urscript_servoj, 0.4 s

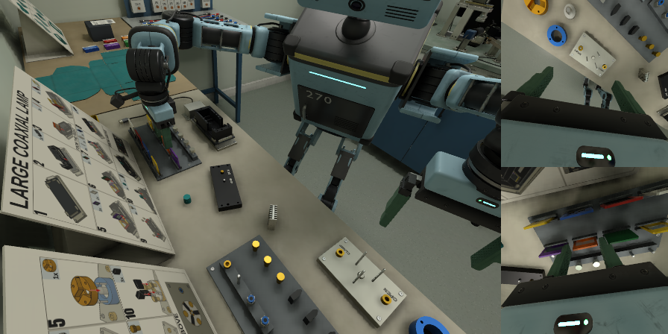R joints 135 54 -98 91 -83 92 -120, 557 -348 904, 0 -1 -100, -40 -92 1, 53. L joints 144 32 -92 64 102 -106 33, 617 273 1049, 0 0 -100, 0 -100 0, 110. Torso joints 324. Base. Camera 912 133 1349, -63 -34 -70, -52 85 6
servoj([2.3588, 0.9500, -1.7179, 1.5961, -1.4526, 1.6002, -2.0964]) # right
rq_move(133) # right
servoj([2.5148, 0.5669, -1.6084, 1.1101, 1.7815, -1.8582, 0.5689]) # left
rq_move(0) # left
set_torso([0.324])
set_base([0.000, 0.000, 0.0000])

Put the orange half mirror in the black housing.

servoj([2.3544, 0.9504, -1.7178, 1.5966, -1.4556, 1.5968, -2.0963]) # right
rq_move(173) # right
servoj([2.5147, 0.5663, -1.6085, 1.1092, 1.7813, -1.8582, 0.5684]) # left
set_base([0.000, 0.000, -0.0001])
